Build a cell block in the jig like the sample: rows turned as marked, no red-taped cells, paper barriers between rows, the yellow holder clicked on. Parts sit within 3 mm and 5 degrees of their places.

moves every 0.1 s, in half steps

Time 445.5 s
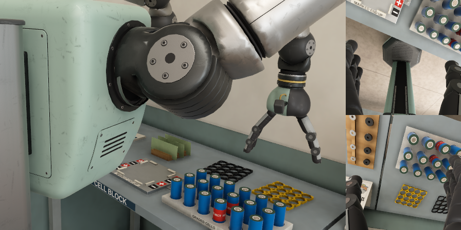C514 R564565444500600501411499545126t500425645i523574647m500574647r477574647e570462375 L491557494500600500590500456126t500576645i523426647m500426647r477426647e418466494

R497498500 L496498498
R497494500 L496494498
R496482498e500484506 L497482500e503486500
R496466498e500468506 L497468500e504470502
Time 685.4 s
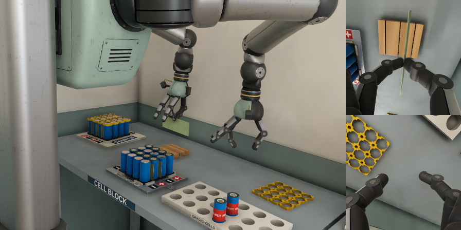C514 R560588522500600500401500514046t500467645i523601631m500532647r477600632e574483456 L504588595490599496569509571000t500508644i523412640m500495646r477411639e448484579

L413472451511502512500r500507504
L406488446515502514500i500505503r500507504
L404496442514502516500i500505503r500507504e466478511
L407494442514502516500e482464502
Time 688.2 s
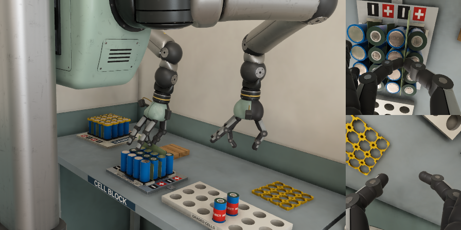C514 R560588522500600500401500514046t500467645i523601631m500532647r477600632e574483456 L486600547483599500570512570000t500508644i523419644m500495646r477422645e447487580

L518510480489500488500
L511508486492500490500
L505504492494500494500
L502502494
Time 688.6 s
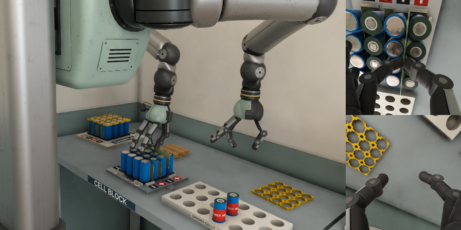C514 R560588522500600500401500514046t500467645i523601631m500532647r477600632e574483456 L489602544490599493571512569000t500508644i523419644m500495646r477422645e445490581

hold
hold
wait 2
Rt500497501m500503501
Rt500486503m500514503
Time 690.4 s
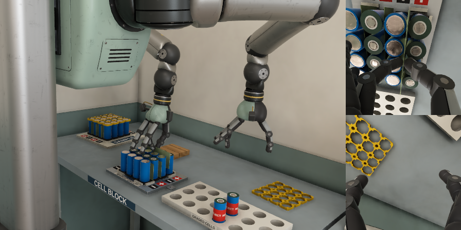C514 R563589520500600500401500514108t500436646i523600631m500561647r477599632e574483455 L489601543490599493571512569000t500510644i523419644m500492646r477421645e444490581

R518504490t500508499m500490499 Lt500502500m500498500
R521504490t500506499m500489499 Lt500505500i500498499m500495500r500497499
R522504488t500506500m500489500 Lt500508500i500489493m500491500r500487493
R525506487t500507500m500489498 Li500488493r500486492
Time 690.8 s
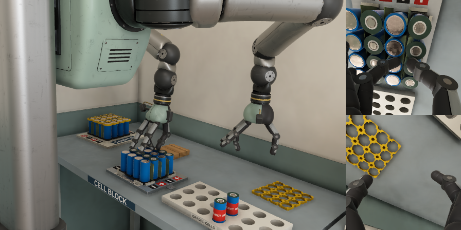C514 R568590518500600500401500514088t500443645i523600631m500549646r477599632e575484453 L489601543490599493571512569011t500515644i523414641m500486646r477414642e444490581

R525506487t500508500m500489494 Li500488492m500494500r500489493
R528506487t500509499m500488489 L498490499i500489492r500491494
R528506487t500509499m500489486 L497480501t500503501i500495496r500492494
R526506486t500509496m500490490 L493470507t500502501i500495496r500493494
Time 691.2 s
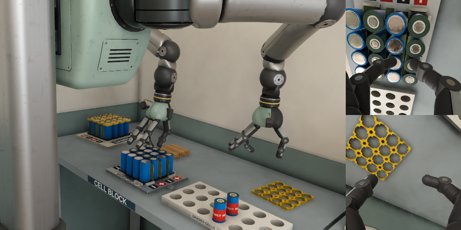C514 R574592516499600500401499514066t500451645i523600631m500535636r477599632e576485450 L489599543490599493571512569019t500519644i523403634m500482646r477403634e444488582

R526506486t500509493m500490495 L489462517i500496496
R525506488t500509490m500497498 L478464541501500498500i500495496r500496496
R525506488t500509488m500496500 L464474567502500497500
R526504489t500509490m500496500 L455486583503500495500e431478522
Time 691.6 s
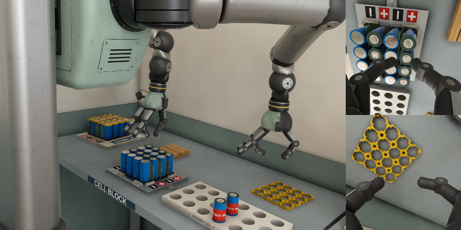C514 R580594513499600500401499514046t500463635i523600631m500527631r477599632e577486448 L485592552491599494571510570020t500520645i523400632m500482646r477402633e435483585

R526504489t500509494 L454492589503500495500i500496497
R525508487t500508498 L454492589503500495500
R525512487t500502502 L454492589505500496500i500499499
R522516488t500501501i500501499m500492497r500502498 L455492588506500494500
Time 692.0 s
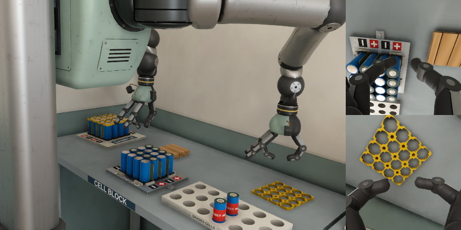C514 R587596511499600500401499514034t500471630i523600631m500523631r477599632e577487446 L474591575496600497572505570020t500520645i523397629m500482646r477402633e418480589

R519520489t500503500i500503497m500500499e499510509 L455492588506500494500e437490505
R515524491m500501500e496510514 L456492586505500496500e444494502
R510526495 L458492583503500495500e442512501
R506528494r500505496 L459494578e455516499
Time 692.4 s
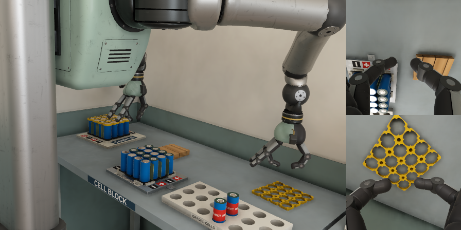C514 R590602509499600500401499514031t500474629i523600632m500523630r477598634e577489447 L465590594500600499572501570020t500520645i523398629m500482646r477402633e403480590

R502528497 L466494566
R502528497501500498500r500503497 L473494552503500499500
R499528497r500503497 L480496537
R498524496r500503497 L488496523
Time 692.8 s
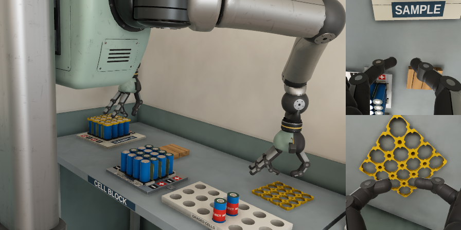C514 R591608509500600500401500514031t500474629i523600632m500523630r477599632e576493449 L460589604500600500572500570020t500520645i523398629m500482646r477402633e397480590

R499522497r500503498
R499522497
R498520496r500503497
R499518497r500502498
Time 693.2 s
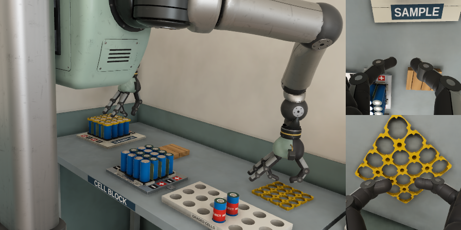C514 R591613509500600500401500514031t500475629i523600632m500523630r477602630e576496450 L460589605500600500572500570020t500520645i523398629m500482646r477402633e397480590

R498516499
R498516499
R498514499
R499512497
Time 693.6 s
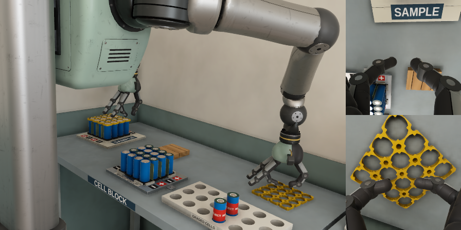C514 R591617509500600500401500514031t500475629i523600632m500523630r477602629e575499451 L460589605500600500572500570020t500520645i523398629m500482646r477402633e397480590

R499510497
R498508496
R499506497
R499504497
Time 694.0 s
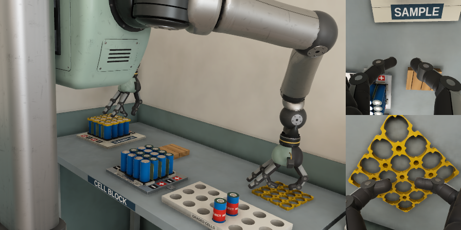C514 R591619509500600500401500514031t500475629i523600632m500523630r477602629e575501451 L460589605500600500572500570020t500520645i523398629m500482646r477402633e397480590

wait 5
L499498497
hold
hold
R502502504498498499500
R503506509
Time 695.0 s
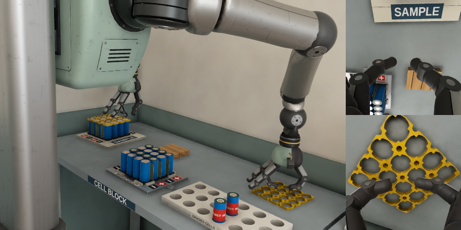C514 R591620509500600500401500514031t500475629i523600632m500523630r477602629e574501453 L460589605500600500572500570020t500520645i523398629m500482646r477402633e397480590

R500512507
R500516500
R499516497
R499514497
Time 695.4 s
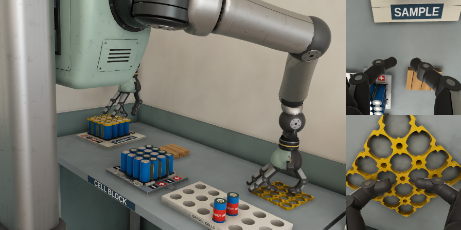C514 R591623511500600499401500513031t500475629i523600632m500523630r477602629e573504455 L460589605500600500572500570020t500520645i523398629m500482646r477402633e397480590

R499512497
R498508496
R498504496
L499498497
